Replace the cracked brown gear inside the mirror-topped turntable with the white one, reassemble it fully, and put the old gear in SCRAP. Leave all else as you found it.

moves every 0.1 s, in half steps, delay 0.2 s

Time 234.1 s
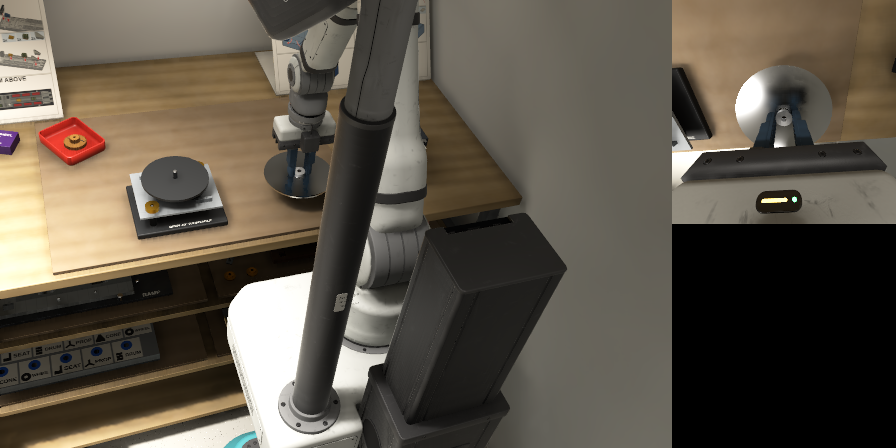C545 R505725513500600501594500534023e524590462

R411464473
R409466472
R408470470
R407476469
R404482470
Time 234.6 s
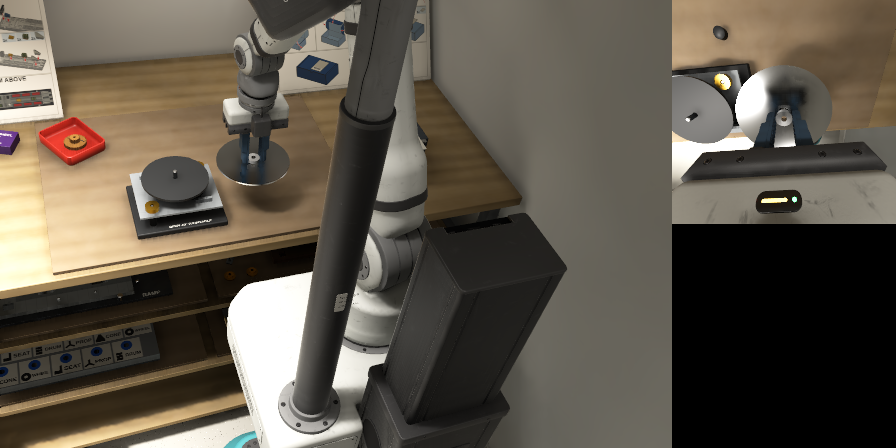C545 R482715506500600501594500534023e518589453

R406488471
R409496472
R421506475500500500500
R446518484
R474524490
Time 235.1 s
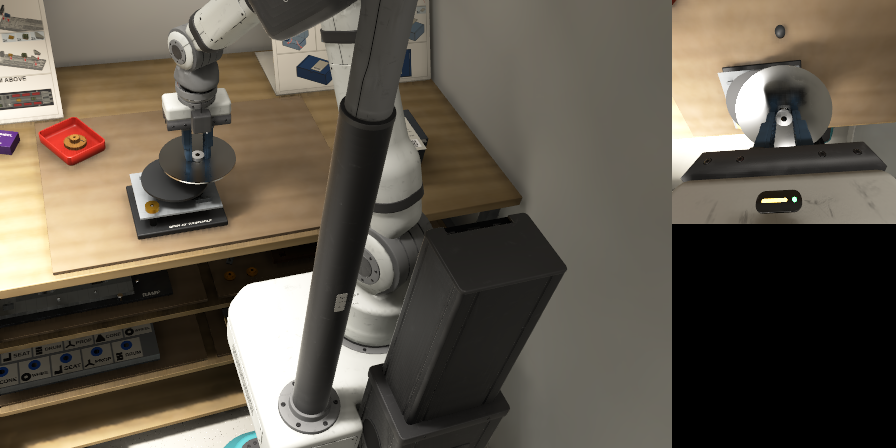C545 R457711498500600500594500534023e508591452

R493518497
R498506499
hold
hold
hold
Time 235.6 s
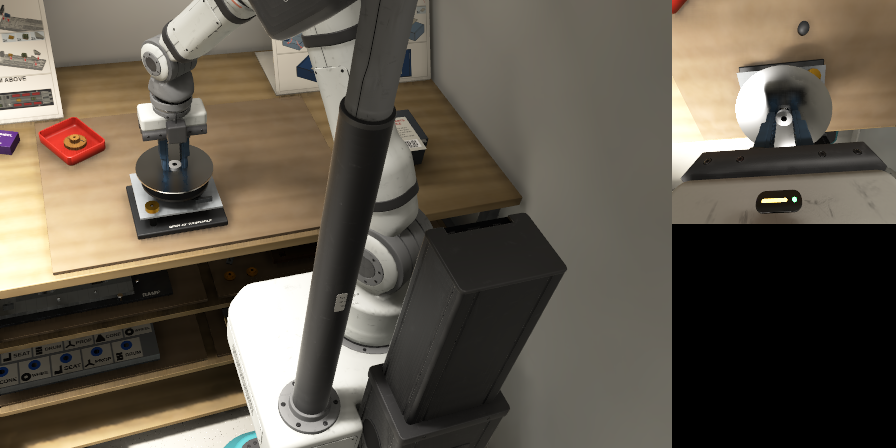C545 R451715496500600500594500534023e504593454

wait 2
R500504500
R500510500
R500512500
R500510500
R500514500
R500518500
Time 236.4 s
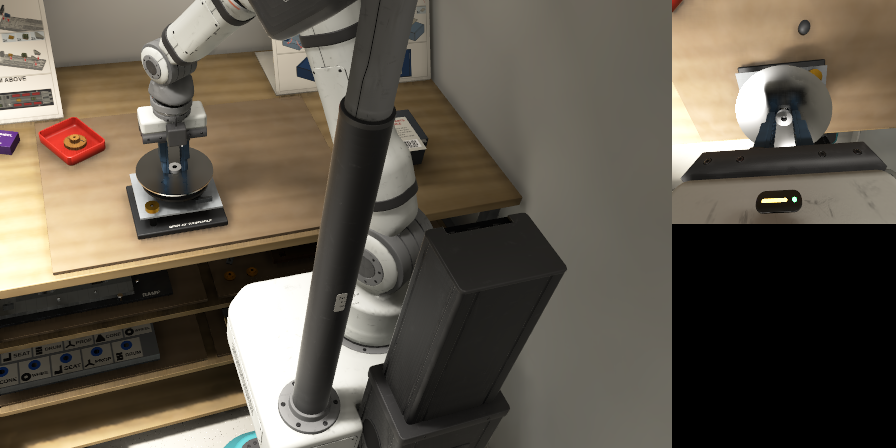C545 R451717496500600500594500534023e503594455

R500518500
R500512500
R500506500
hold
hold
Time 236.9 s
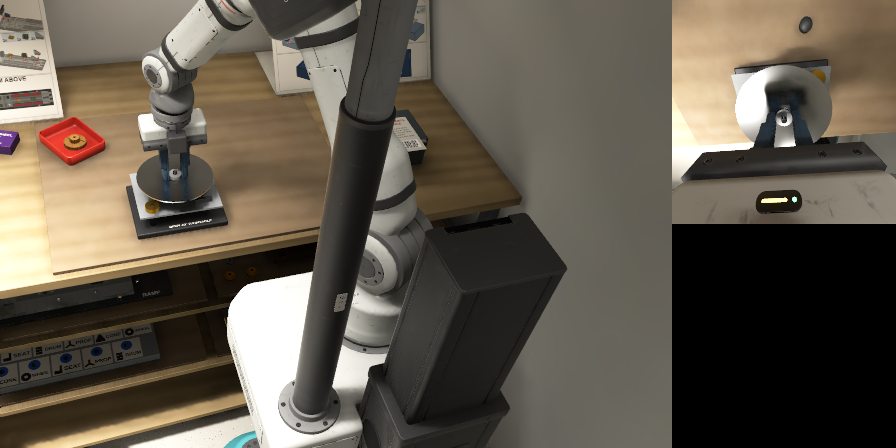C545 R451721496500600500594500534023e501595456

R500502500500500500516
hold
hold
hold
hold
hold
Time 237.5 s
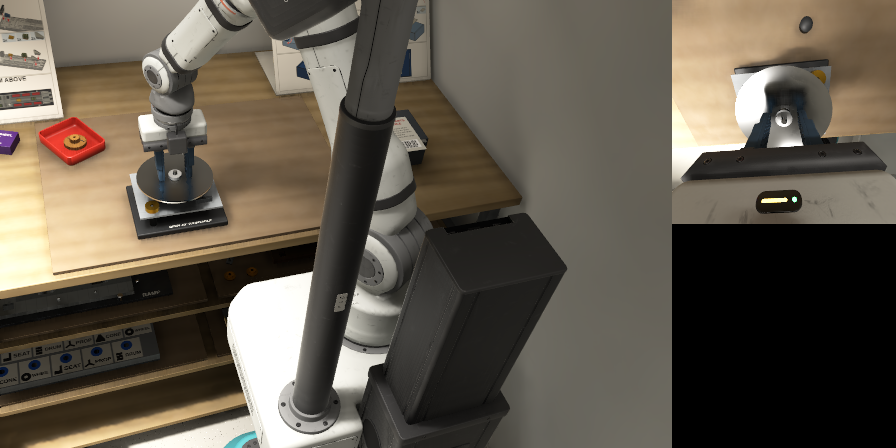C545 R451721496500600500594500534039e501595456

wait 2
R500480500
R500460504500500500497
R502454525
R503462552
R501486580
R502514597
